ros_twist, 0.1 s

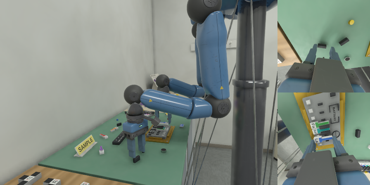R 283 -18 859, 1 0 -100, 100 -1 1, 59. L 322 312 840, 0 -1 -100, -38 -93 1, 45. Base. Camera 95 885 1161, 34 -93 -15, -94 -33 -5

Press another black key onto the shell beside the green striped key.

right_twist: {linear: {x: -0.009, y: 0.002, z: -0.005}, angular: {x: 0.00, y: 0.00, z: 0.00}}
right_gripper: {position: 0.050}
left_twist: {linear: {x: 0.000, y: 0.012, z: -0.006}, angular: {x: 0.00, y: 0.00, z: 0.00}}
left_gripper: {position: 0.045}
cmd_vel: {linear: {x: 0.000, y: 0.000}, angular: {z: 0.00}}
